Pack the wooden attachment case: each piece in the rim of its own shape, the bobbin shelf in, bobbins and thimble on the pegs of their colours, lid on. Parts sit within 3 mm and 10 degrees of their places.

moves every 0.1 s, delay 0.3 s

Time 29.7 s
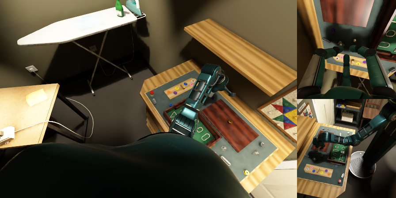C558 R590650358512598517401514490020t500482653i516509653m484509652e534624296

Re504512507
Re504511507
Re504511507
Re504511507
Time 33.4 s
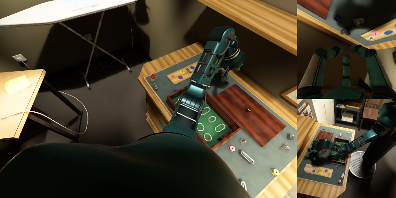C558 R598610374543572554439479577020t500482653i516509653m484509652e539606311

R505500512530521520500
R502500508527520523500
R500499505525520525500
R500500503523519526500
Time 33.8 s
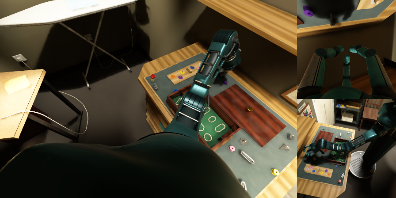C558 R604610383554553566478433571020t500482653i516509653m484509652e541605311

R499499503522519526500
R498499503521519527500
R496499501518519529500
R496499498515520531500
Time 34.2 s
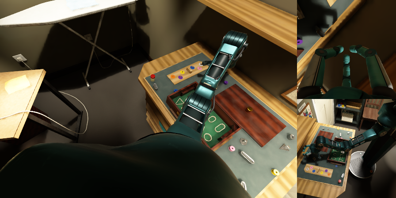C558 R604610386556547568525412540020t500482653i516509653m484509652e545604309

R493499496512522532500
R491500493508524533500
R489499490504527534500
R489498488501529533500
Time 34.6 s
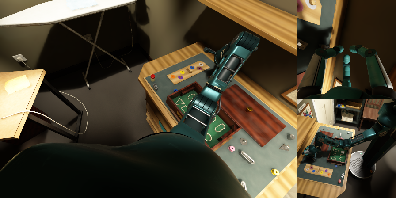C558 R602609386555553564568426503020t500482653i516509653m484509652e550603307

R488499487498531532500
R487499486497533530500
R486499486497535526500
R486499486497537522500
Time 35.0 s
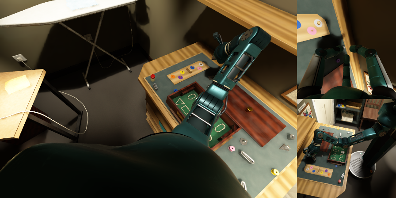C558 R598609382546575548588467467020t500482653i516509653m484509652e553599307

R487499487499538518500
R488500487500538515500
R488500489501538512500
R490501492502539509500
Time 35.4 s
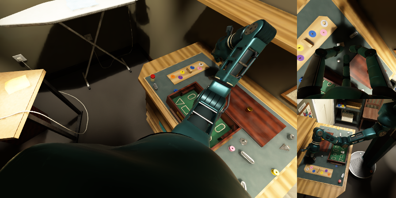C558 R592609375531592524567497425020t500482653i516509653m484509652e553597308

R493501495503536506500
R496504498504532504500
R504515503503523502500
R512529508502513501500
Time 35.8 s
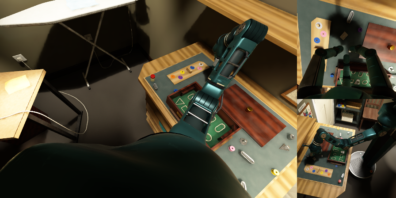C558 R587609370523597510515507401020t500482653i516509653m484509652e549601309

R523537513
R532538518500501499500
R536531521500500499500
R536522522
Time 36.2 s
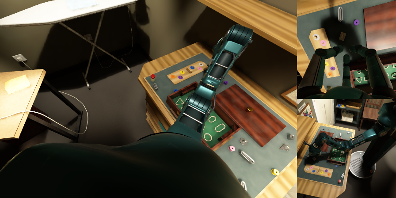C558 R588616371521598506479511403020t500482653i516509653m484509652e545605309

R532515519
R524511514
R515506509
R508502504
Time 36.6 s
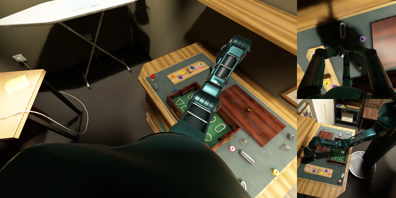C558 R602630380521598505477510403020t500482653i516509653m484509652e550598309

hold
hold
hold
hold
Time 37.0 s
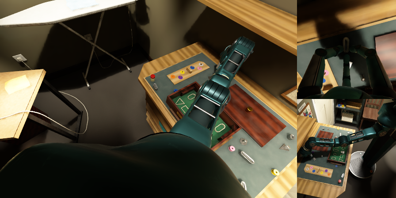C558 R610633384522598506478510403020t500482653i516509653m484509652e554589312

hold
hold
R499501501t500495500i504502500m496502500
R499502501
R499502501
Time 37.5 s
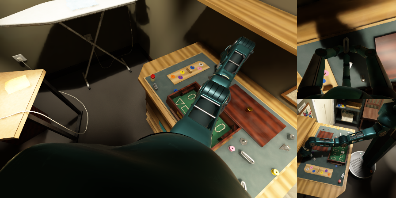C558 R610633384522597506478511403020t500482653i516509653m484509652e554589311

R499503500t500499500
R499506500
R500509500
R500509500
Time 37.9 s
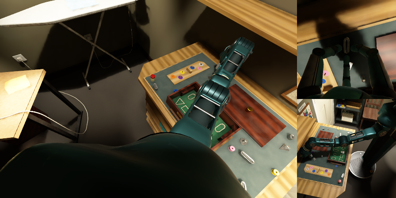C558 R609634384522597506478511403029t500477653i519511653m481511652e554589312

R500506500
R500503500
hold
hold
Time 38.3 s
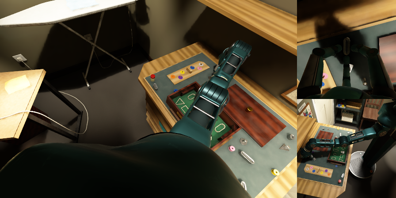C558 R609637384522597506478511403029t500477653i520511653m480511652e553590311

hold
Rt500505500i495497500m504498500
R500501500
R500502500t500505500i495497500m504498500
Rt500505500m504497500
Rt500501500i497499499m501499500
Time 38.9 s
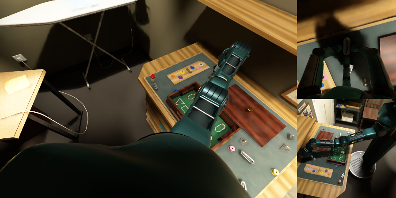C558 R609638384522597506478511403027t500478653i519511653m481511652e553591311

R500500500t500504497i493496496m505497497
Rt500507496i489494494m508495495
R500498500
R500496500i491495496m506496497
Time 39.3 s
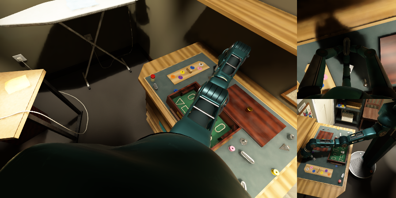C558 R609638384522597506478511403020t500481653i516509653m484509653e553591311

R500495500
R500495500
R500495500
hold
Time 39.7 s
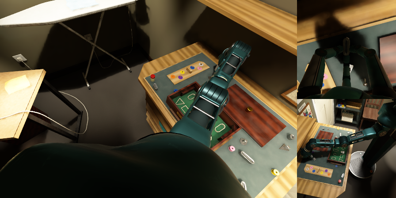C558 R609637384522597506478511403018t500482652i515508653m486508652e553591311

R500498500
hold
hold
R500498500
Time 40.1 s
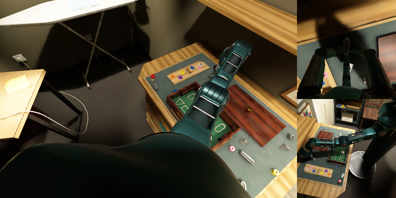C558 R609636384522597506478511403018t500482652i515508653m486508652e553590311

R500495500
R499490499
R496488498
R488488493i492494495
R480487488i492494495
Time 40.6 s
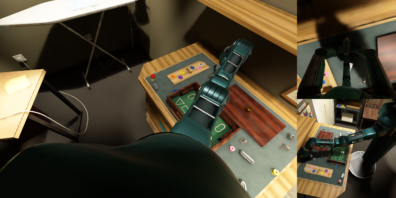C558 R609634384522597506478511403018t500482652i515508653m486508652e553590311

R471485483i492494495
R465482478500500501500i492494496
R466479473498499504500i492494496
R473477468497497507500i492494496m505496497
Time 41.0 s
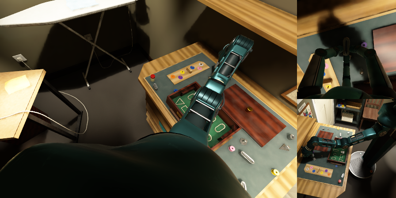C558 R603628380522597507478512403018t500482652i515508652m486508652e551596310

R487480464495493511500i492493496m505496497
R499487462494491514500i492493496m505496497
R505492472495493512500i492493496m505496498
R505497484497496508500t500507497i492493496m505496498
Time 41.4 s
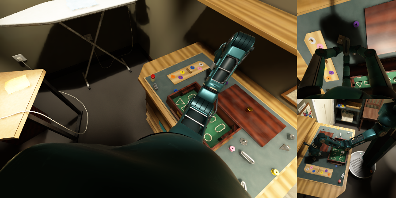C558 R590619368516599506481509402018t500482652i515508652m485508652e547605307

R502499494498498505500i492493496m505496498
Ri492493496m506496497
Ri493493496m506496497
Ri493493496m505496497
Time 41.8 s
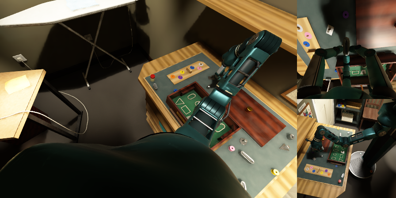C558 R591617358501600501489501401018t500482652i515508653m485508652e554602303

Ri492493495m505496497
R500500500i492493495m505496497
R500501500i493493495m505496497
Ri493493496m505496498e498498498
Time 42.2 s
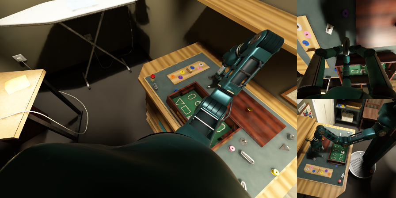C558 R591617358500600500489500401018t500482652i515508653m485508652e555601303

Ri493493496m505496498e497496497
R500500500i493493496m505496498e496494496
Ri493493496m505496497e495494495
Ri493493496m505496497e495492495
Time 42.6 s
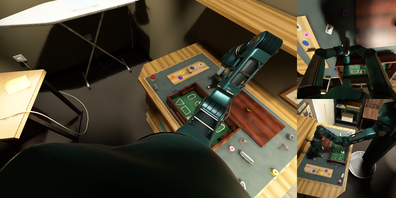C558 R591619358500600500489500401018t500482652i515508652m485508652e555603302

Rt500508497i493493496m505496497e495492495
Ri493493496m505496498e495492495
Ri493493496m505496498e495491495
Rt500507497i493493496m505496497e495490495
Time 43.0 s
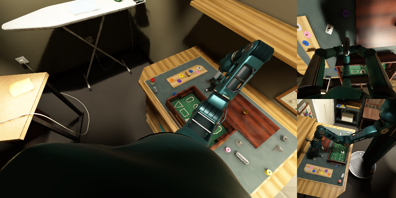C558 R591626358500600500489500401018t500482652i515508652m485508652e553607301

Ri493493496m505496497e495489495
Ri493492496m505496497e495489495
Ri493492496m505496498e495489495
Ri493492496m505496498e495489495
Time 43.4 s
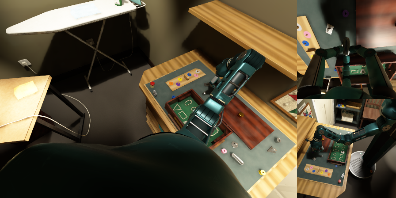C558 R591635358500600500489500401018t500482652i515508652m485508652e552611299

R500499500i493492496m505496498e496491496
Ri493492496m505496497e497493497
Ri493492496m505496497
R500499500i493492496m505496497e499497499
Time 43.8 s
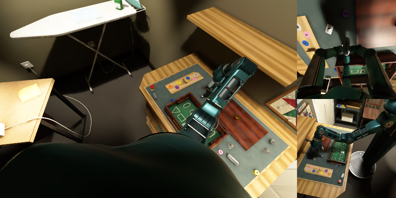C558 R591643358500600500489500401018t500482652i515508653m485508652e550615297

Ri493492496m504496498
Ri493492496m504496498
Ri493492496m504496498
Ri493492496m505496498
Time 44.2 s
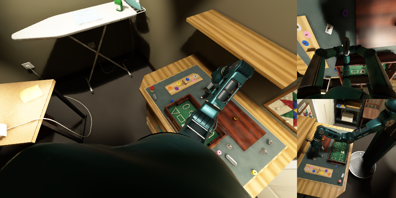C558 R591646358500600500489500401018t500482652i515509653m485508652e549616296

Ri493492496m505496498
R500499500501500499500i493492495m505496497
R501499500502498497500i493492496m504496497
R502502499502496495500i493492496m504496497
R503511499505493491500i493492496m504496498
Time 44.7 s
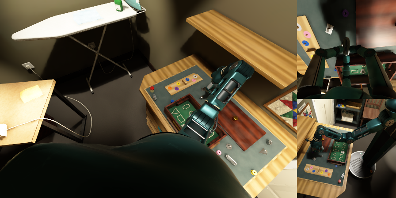C558 R591646358500600500489500401018t500482652i515509653m485508652e549615296

R504522499506491488500i493492496m504496498
R503536499505493490500i493492496m504496498
R502543500503496494500i493492496m504496498
R501535500501498497500i493492496m504496498
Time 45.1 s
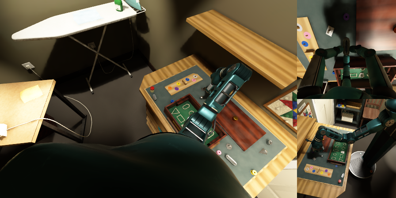C558 R592648358508600505496505400018t500482652i515508653m485508652e547619293

R500520500501499499500i493492496m504496498
R500508500i493492496m504496498
Ri493492496m504496498
Ri493492496m504496498
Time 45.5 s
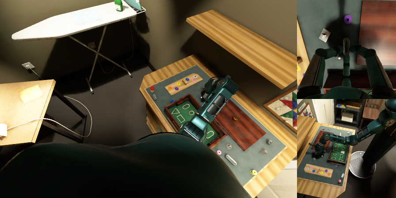C558 R594663358517598510504510401018t500482652i515508653m485509652e541626287

Ri493492496m504496498
Ri493492496m504496498
Ri493492496m504496498
R500500500i493492496m504496498
R499502500i493492496m504496498
R499504500i493492496m504496498
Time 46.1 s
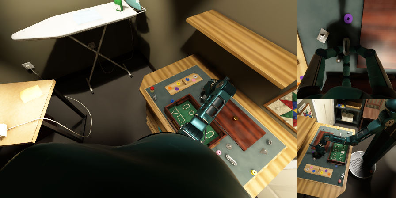C558 R594665358517598511504511401018t500482652i515508653m485509652e541627287

R499504500i493492496m504496498
R500503499i493492496m504496498
Ri493492496m504496498
Ri493492496m504496498
R500500500i493492496m504496498
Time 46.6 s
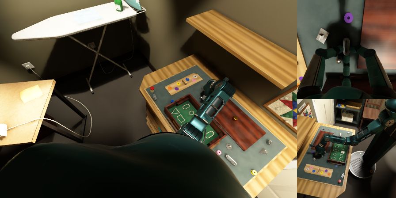C558 R593667358517598511504511401018t500482652i515508653m485509652e541627286

Ri493492496m504496498
Rt500505498i495494497m503497498
Rt500501499i499498499m501499499
R500501500t500499500i501500500m499500500
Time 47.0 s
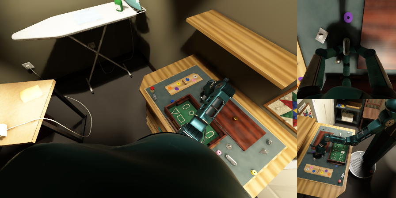C558 R593667358517598511504511401018t500482652i515508653m485509652e541627286

Rt500499500i501501500m499501500
R500499500t500498500i502501500m498501500
R500493500499498500500t500498500i502501500m497502500
R500484500498494499500t500495500i506503500m495503500
R501468501498485498500
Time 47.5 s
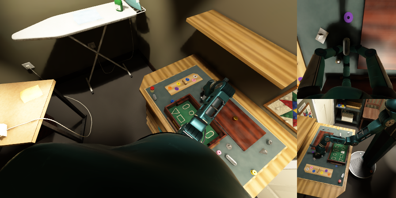C558 R593667358517598511504511401021t500480653i516509653m484509652e541627286

R501456502497476498500
R503456503496469496500
R505465506496464494500
R506480508497462492500
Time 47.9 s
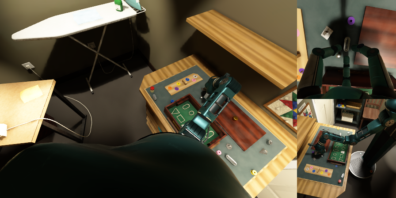C558 R594657358518598511520508402032t500475653i521512653m480512652e543625288

R507492509498462490500
R507499510500463486500
R508500510502464482500
R507501510503465478500
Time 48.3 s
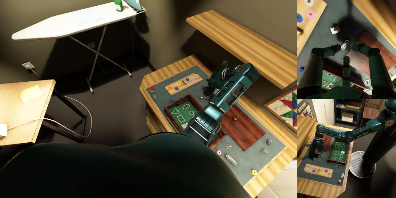C558 R596645361521596517567498426033t500475653i522513653m479512652e551615294

R507501510504465474500
R506501509503467472500
R506501508500469471500
R505501507496470472500
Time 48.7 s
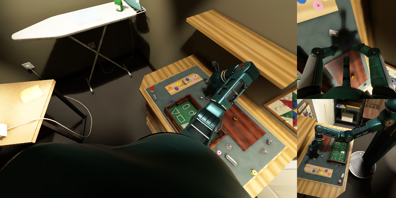C558 R599645365535587534592475470033t500475653i522513653m479512652e553612296

R503500505492471473500
R502500503488473474500
R500500501485474476500
R499500500482474478500
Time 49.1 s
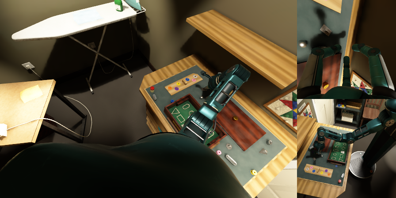C558 R602645369547571553578439513033t500475653i522513653m479512652e548617295

R498500500481474479500
R498499499480474480500
R498499498479474481500
R496499496477474483500
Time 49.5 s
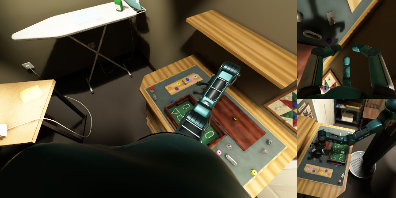C558 R602645369549566557539425553033t500475653i522513653m479512652e544618297

R494500493475473485500
R492499491474471488500
R490499489473470491500
R489499487472469495500
